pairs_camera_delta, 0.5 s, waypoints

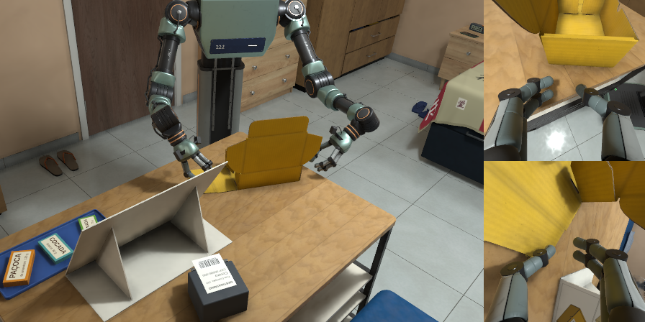R -124 62 1526, 51 84 20, 72 -29 -63, 26, tips 0 -22 145, 12 21 146, -12 21 147. L 268 5 1672, -76 65 9, -35 -51 79, 34, tips 0 26 146, 12 -25 146, -12 -25 147. Base. Camera 955, 7 -83 -56

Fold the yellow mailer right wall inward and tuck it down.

R: position x=+1 y=+0 z=+0 rotation rx=+0.0 ry=-0.1 rz=+0.1 thumb thumb_x=+0 thumb_y=+0 thumb_z=+0 index index_x=+0 index_y=+0 index_z=+0 middle middle_x=+0 middle_y=+0 middle_z=+0 | L: position x=+1 y=+1 z=+0 rotation rx=+0.0 ry=-0.1 rz=+0.2 grip=+1 thumb thumb_x=+0 thumb_y=+0 thumb_z=+0 index index_x=+0 index_y=+0 index_z=+0 middle middle_x=+0 middle_y=+0 middle_z=+0 | base forward=-24 left=-19 turn_left=-1.4
